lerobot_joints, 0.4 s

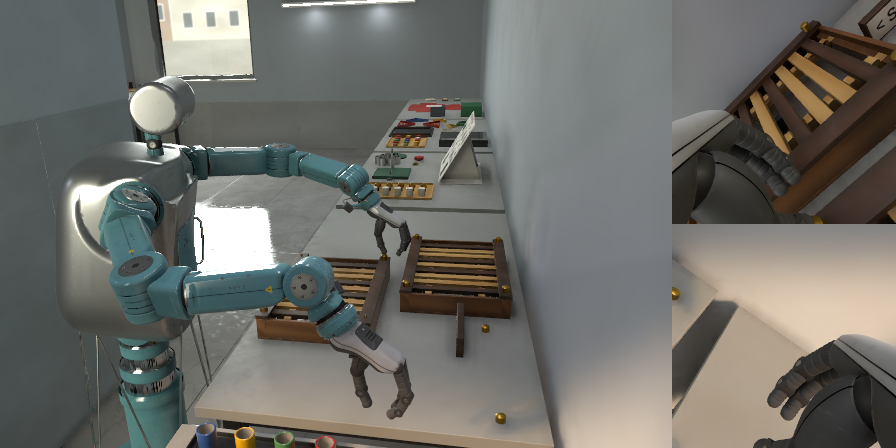R joints 74 73 -52 65 66 -63 20, 556 -642 134, 0 1 -100, 87 -49 0, 28, tips 15 25 124, 24 68 125, 6 68 125. L joints 97 21 -92 70 63 -56 43, 681 92 92, 1 0 -100, -97 26 -1, 26, tips 15 -27 124, 23 -67 125, 7 -68 125. Torso joints 232. Base. Camera 468 -1385 686, 4 94 -33, 100 -5 -4
{"right_j1.pos": 74.2, "right_j2.pos": 73.5, "right_j3.pos": -51.8, "right_j4.pos": 65.4, "right_j5.pos": 66.3, "right_j6.pos": -62.8, "right_j7.pos": 20.3, "right_grip.pos": 29, "right_thumb_x.pos": 15.1, "right_thumb_y.pos": 25.4, "right_thumb_z.pos": 124.0, "right_index_x.pos": 23.8, "right_index_y.pos": 68.2, "right_index_z.pos": 125.4, "right_middle_x.pos": 6.2, "right_middle_y.pos": 68.0, "right_middle_z.pos": 125.5, "left_j1.pos": 97.2, "left_j2.pos": 21.3, "left_j3.pos": -92.1, "left_j4.pos": 70.3, "left_j5.pos": 63.0, "left_j6.pos": -55.9, "left_j7.pos": 42.7, "left_grip.pos": 27, "left_thumb_x.pos": 14.7, "left_thumb_y.pos": -26.7, "left_thumb_z.pos": 124.4, "left_index_x.pos": 23.5, "left_index_y.pos": -67.2, "left_index_z.pos": 125.3, "left_middle_x.pos": 6.6, "left_middle_y.pos": -67.6, "left_middle_z.pos": 125.4, "t1.pos": 231.8, "forward.pos": 0.0, "left.pos": 0.0, "turn_left.pos": 0.0}

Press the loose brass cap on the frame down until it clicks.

{"right_j1.pos": 74.6, "right_j2.pos": 72.8, "right_j3.pos": -51.8, "right_j4.pos": 64.7, "right_j5.pos": 66.0, "right_j6.pos": -63.0, "right_j7.pos": 20.0, "right_grip.pos": 30, "right_thumb_x.pos": 15.2, "right_thumb_y.pos": 24.6, "right_thumb_z.pos": 124.0, "right_index_x.pos": 23.7, "right_index_y.pos": 68.9, "right_index_z.pos": 125.4, "right_middle_x.pos": 6.1, "right_middle_y.pos": 68.1, "right_middle_z.pos": 125.4, "left_j1.pos": 95.2, "left_j2.pos": 20.6, "left_j3.pos": -92.6, "left_j4.pos": 68.1, "left_j5.pos": 62.1, "left_j6.pos": -54.0, "left_j7.pos": 42.2, "left_grip.pos": 27, "left_thumb_x.pos": 14.6, "left_thumb_y.pos": -26.9, "left_thumb_z.pos": 124.6, "left_index_x.pos": 23.4, "left_index_y.pos": -67.2, "left_index_z.pos": 125.3, "left_middle_x.pos": 6.7, "left_middle_y.pos": -67.7, "left_middle_z.pos": 125.4, "t1.pos": 230.9, "forward.pos": 0.0, "left.pos": -0.1, "turn_left.pos": 0.0}
